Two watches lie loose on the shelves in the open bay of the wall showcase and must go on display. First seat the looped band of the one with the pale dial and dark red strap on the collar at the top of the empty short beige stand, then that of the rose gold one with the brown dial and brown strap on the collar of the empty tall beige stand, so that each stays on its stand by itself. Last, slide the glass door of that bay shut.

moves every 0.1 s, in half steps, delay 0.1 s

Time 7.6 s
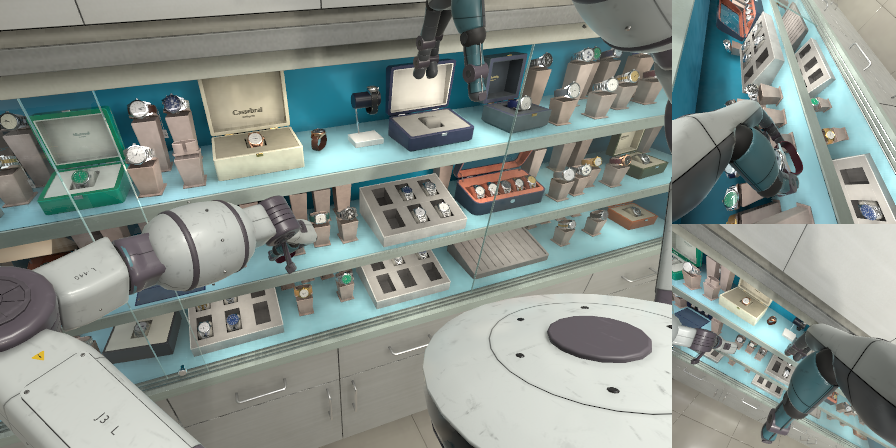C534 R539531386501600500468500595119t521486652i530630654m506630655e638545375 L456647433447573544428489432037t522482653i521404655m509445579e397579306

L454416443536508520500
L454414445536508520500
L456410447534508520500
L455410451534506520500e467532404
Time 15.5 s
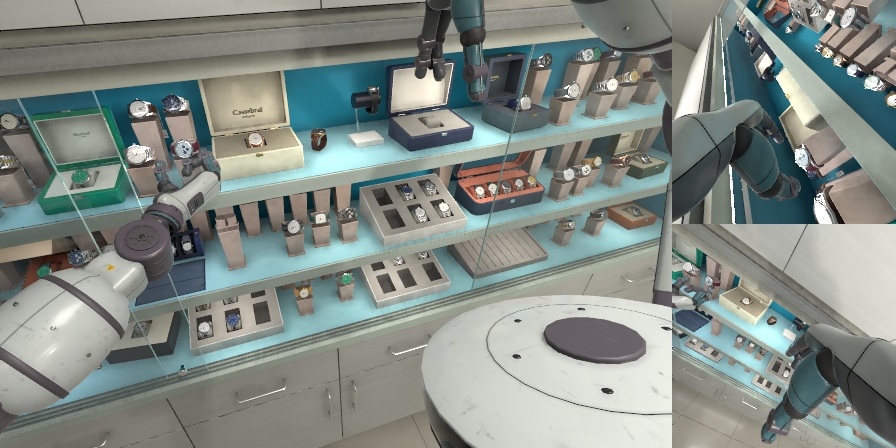C534 R539531386501600500468500595104t521486652i525629653m505592646e637546375 L414577421450471582414507450046t522487653i521397655m509446593e379608258

Rm503477457
hold
Rm500499494
hold
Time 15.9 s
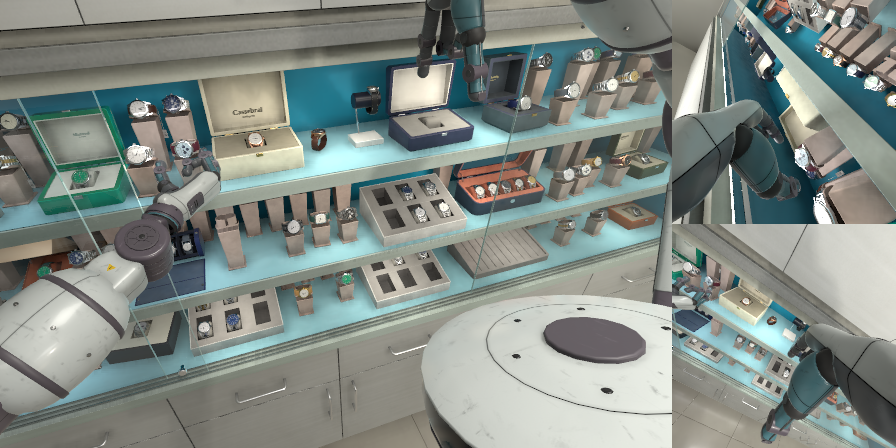C534 R539531386501600500468500595085t521486652i522629653m509555593e637546375 L414577421450471582414507450046t522487653i521397655m509446593e379608258

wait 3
R495512515501500504500t500501500i499495501
R485524531504502510500t500504501i499489502
R477542555507504515500t500507502i500486502
R471552568507504519500t500509501i500487501e525544528
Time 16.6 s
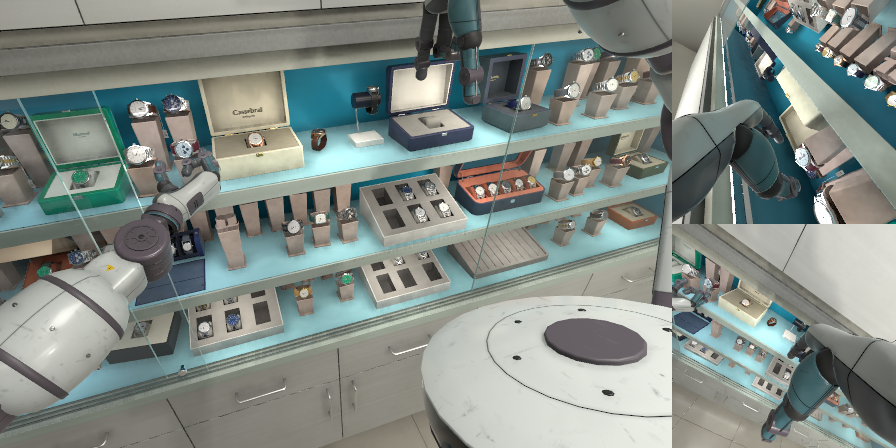C534 R537534390497600502469497595079t522489652i521621654m508554593e639550378 L414577421450471582414507450046t522487653i521397655m509446593e379608258

R467562581508504523500t500511500i500495500e528552532 Le498506502
R464564583508506523500t500511500i500496500e526554530
R462568584510506523500t500510500i500496500
R460568584510506523500t500502500i500495500
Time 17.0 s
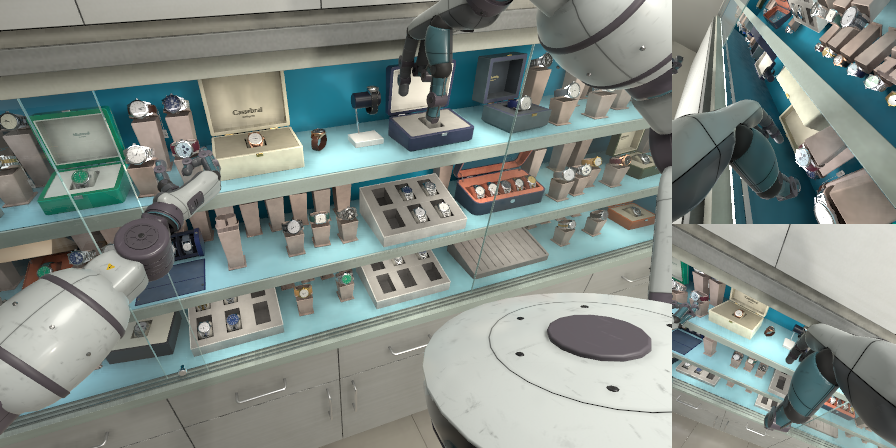C534 R531544404485599507473489596062t522501653i521612655m508554593e643557382 L414577421450471582414507450046t522487653i521397655m509446593e379609258

R460566584512508522500t500509500i501487500m500500497
R462568584512510520500t500501500i500499500m500500501
R460566584513512518500t500503500i500499500m500500501
R460568584513514516500t500499500i500506500e496540523
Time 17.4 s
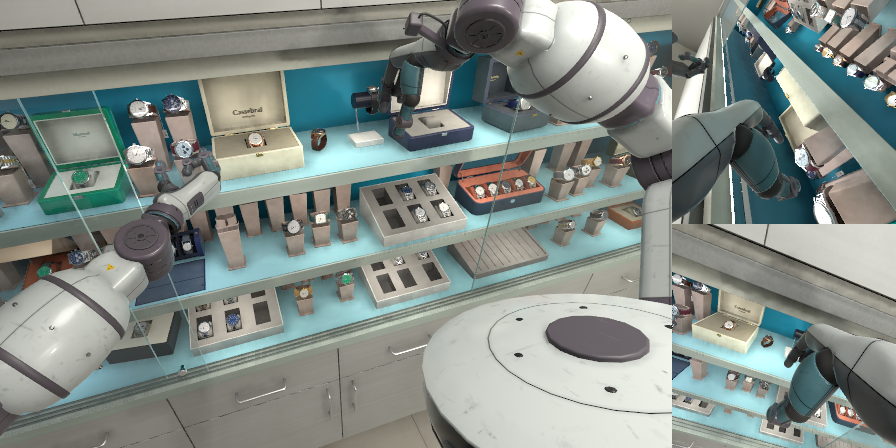C534 R521559423471594516481478596051t522508654i522604655m508554592e644571390 L414577421450471582414507450046t522487653i521397655m509446593e379609258

R458566583511518516500i500503500
R458566583509522517500
R458564586503526518500
R459558590499526518500 L500500500
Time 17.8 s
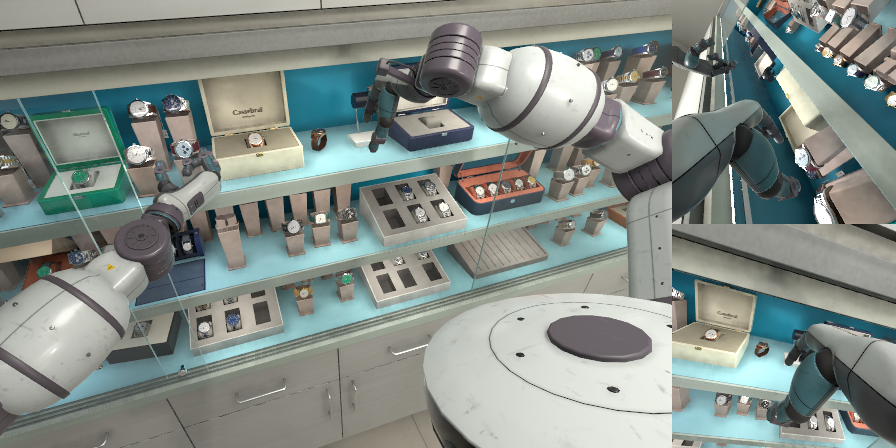C534 R514570438464590525494471596053t522508654i522607655m508554593e642576393 L414577421450471582414507450046t522487653i521397655m509446593e379609258

R458554595495528519500
R456550597493528519500
R454546597491528520500
R454542597491526518500e433518524
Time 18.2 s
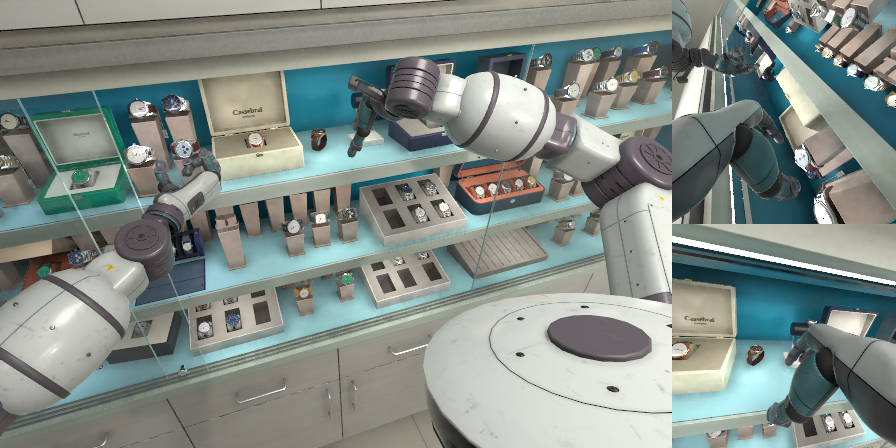C534 R504582459457586529517476596053t522508654i522608655m508554593e629583401 L414577421450471582414507450046t522487653i521397655m509446593e379609258

R454540595489526516500e428512521
R457536593488526514500
R461528578490522514500
R470522562493518509500
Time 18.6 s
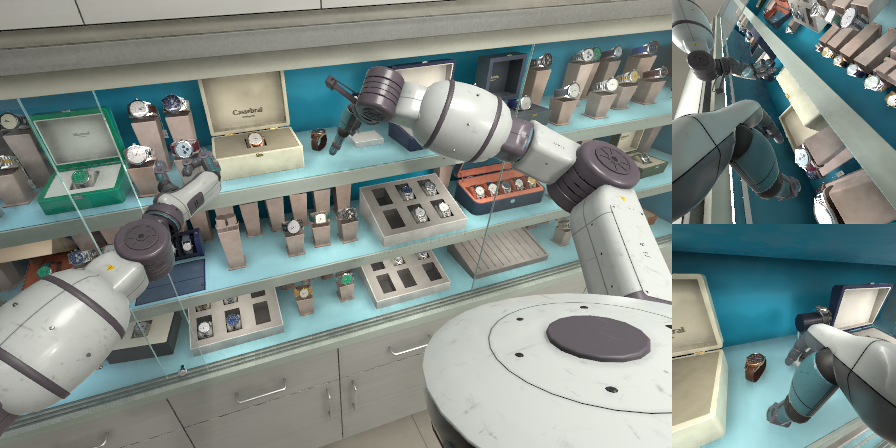C534 R495590477454584529535487593053t522508654i522608655m508554593e615586404 L414576421450471582414507450046t522487653i521397655m509446593e379609258

R481514540497512507500
R490506522499508504500
hold
hold
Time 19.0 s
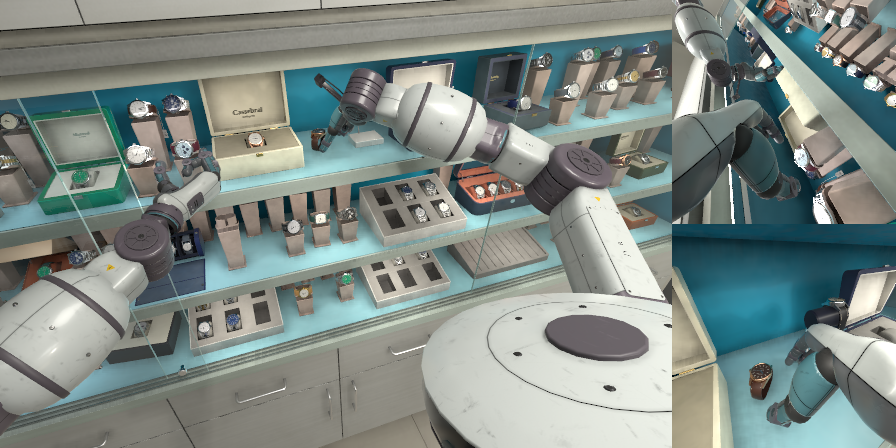C534 R492593485452583530542492590053t522508654i522608655m508554593e609587405 L414577421450471582414507450046t522487653i521397655m509446593e379609258

R500498500
hold
hold
R485506507
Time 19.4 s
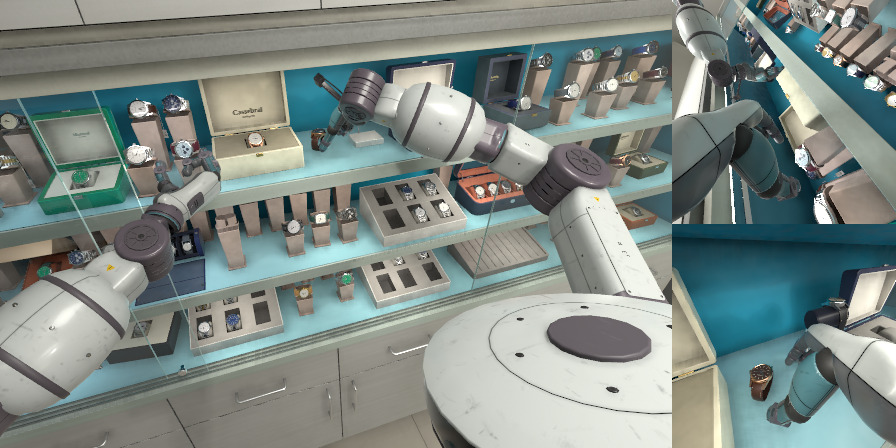C534 R492592485452582530543491590053t522508654i522608655m508554593e609587405 L414577421450471582414507450046t522487653i521397655m509446593e379609258

R470510511500502500500
R458512515
R460510515
R471508511
